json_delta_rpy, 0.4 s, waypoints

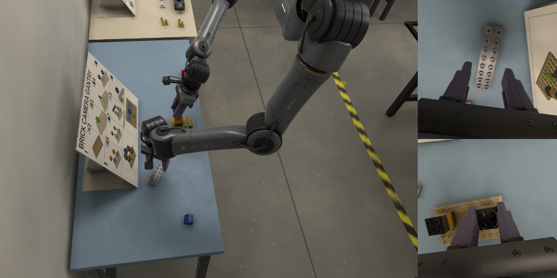R 370 -23 88, 36 4 -93, 11 -99 1, 31. L 446 193 55, 0 0 -100, 89 -45 0, 49. Base. Camera 414 840 1127, -12 -57 -82, -99 11 7

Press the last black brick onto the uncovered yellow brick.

{"right": {"position": {"x": -2.0, "y": 0.2, "z": -8.0}, "rotation": {"roll": 0.1, "pitch": 0.1, "yaw": -0.5}, "grip": 0.21}, "left": {"position": {"x": -0.2, "y": 0.1, "z": -0.1}, "rotation": {"roll": 0.0, "pitch": -0.1, "yaw": -0.2}}, "base": {"forward": -0.2, "left": 0.1, "turn_left": 0.0}}
